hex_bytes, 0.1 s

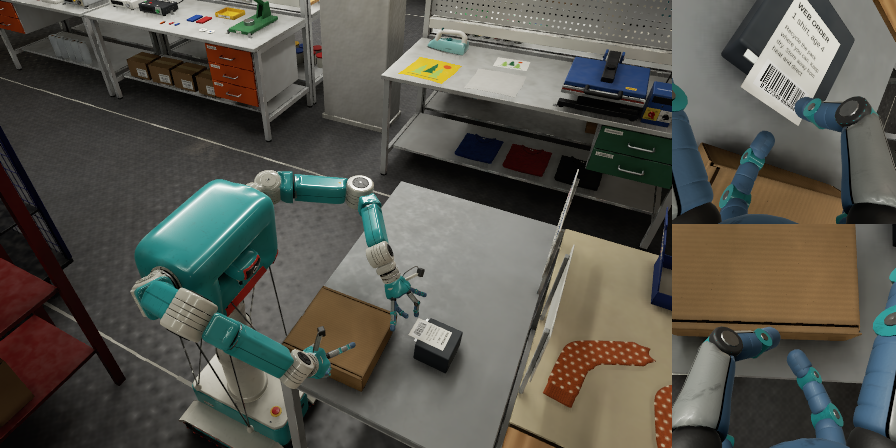R -62 1178 766, 29 74 60, 41 47 -78, 13, tips 0 -13 123, 93 0 111, 0 13 123, -91 0 113. L 200 1213 946, 44 76 -48, 65 -64 -41, 27, tips 0 20 123, 96 0 109, 0 -20 123, -95 0 110. Base. Camera 2131, -2 66 75, 100 3 0

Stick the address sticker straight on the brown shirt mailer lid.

800800800800800800E668008008008008008008008008008008008007F47F383D800800800C9A800800800800800800800800800800800800800800800
